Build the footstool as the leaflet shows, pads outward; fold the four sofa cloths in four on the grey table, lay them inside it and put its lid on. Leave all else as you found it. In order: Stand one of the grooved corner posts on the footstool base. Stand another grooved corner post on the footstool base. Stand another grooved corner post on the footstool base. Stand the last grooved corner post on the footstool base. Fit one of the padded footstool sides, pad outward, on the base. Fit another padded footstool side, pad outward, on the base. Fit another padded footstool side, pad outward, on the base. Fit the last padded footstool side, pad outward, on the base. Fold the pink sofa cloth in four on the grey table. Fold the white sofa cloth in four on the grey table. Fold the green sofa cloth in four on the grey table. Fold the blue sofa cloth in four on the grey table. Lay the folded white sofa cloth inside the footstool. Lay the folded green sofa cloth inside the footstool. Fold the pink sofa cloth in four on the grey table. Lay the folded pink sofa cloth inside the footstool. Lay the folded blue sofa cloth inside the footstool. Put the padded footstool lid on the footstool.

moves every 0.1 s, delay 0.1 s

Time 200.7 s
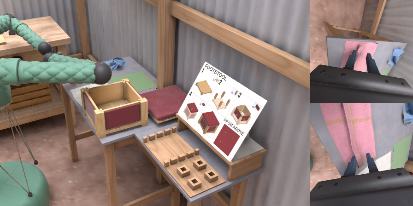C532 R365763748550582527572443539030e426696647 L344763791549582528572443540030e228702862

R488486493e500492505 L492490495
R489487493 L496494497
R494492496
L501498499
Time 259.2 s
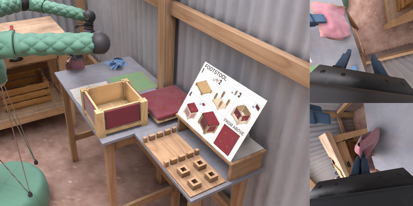C532 R359745794466570562536571440003e425658653 L377737828485599492502509600059e262666860

R505510486
R506509487
R506509487e501504494
R505508487
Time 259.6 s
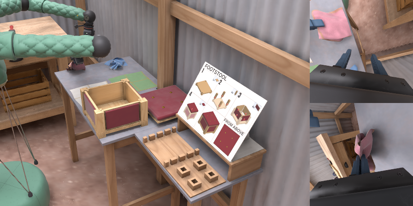C532 R362749789466570562537571440003e426660648 L377737827485599492502509600059e262666860

R503507489
R502505492
hold
hold
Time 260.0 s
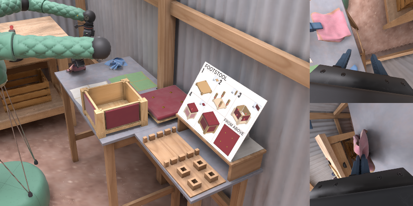C532 R363752786466571562537571440003e426661645 L377737828485599492502509600059e262666860

hold
hold
hold
R500500496
R501502494
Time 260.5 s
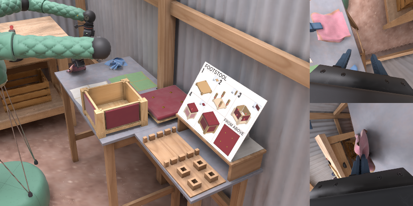C532 R363752786466571562537571440003e426661645 L377737828485599492502509600059e262666860

R503505491
R504506488
R505507487
R505507487
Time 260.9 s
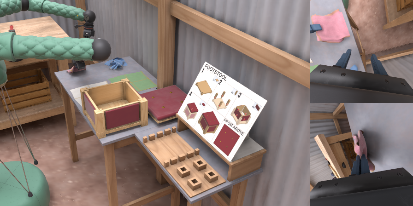C532 R365755782466571562537571440003e427663641 L377737828485599492502509600059e262666860

R504508488e500503497
R504509488e500503497
R504509489e500505496
R504510489e500507495
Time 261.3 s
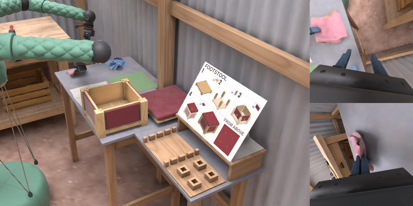C532 R368759778466571562537571440003e427664638 L377737828485599492502509600059e262666860

R503509490e499508498
R503509490e499508498
R502507491e499507499
R501505494e499507501
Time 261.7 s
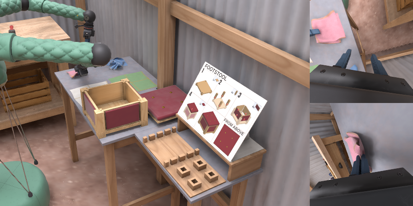C532 R370763774466571562537571440003e427666635 L377737828485599492502509600059e262666860

hold
R499500498
hold
hold
R498498498500500500515
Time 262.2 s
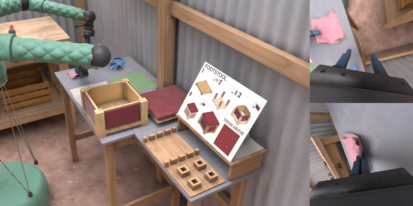C532 R370764773466571562537571440003e427666634 L377737828485599492502509600059e262666860

hold
hold
hold
hold
hold
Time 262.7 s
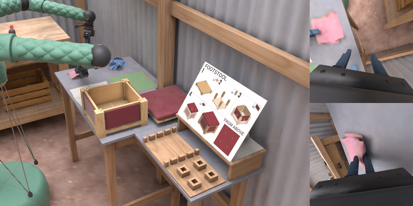C532 R370764773466571562537571440018e427666634 L377737828485599492502509600059e262666860

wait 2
R499497497
R501495495
R502491492
R503488490
R504484488
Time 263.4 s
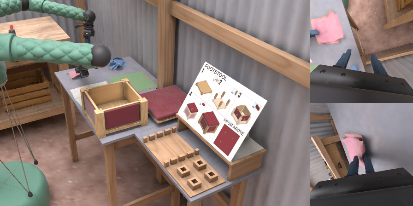C532 R372762771466571562537571440018e428664631 L377737828485599492502509600059e262666860

R505481486
R504483488e501491491
R501491493e500497499
hold
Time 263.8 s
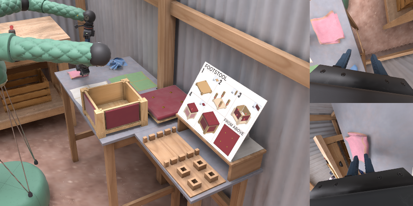C532 R374756767466571562537571440018e428659626 L377737827485599492502509600059e262666860

R499499499
hold
R499498498499500499500
R500496498498500498500
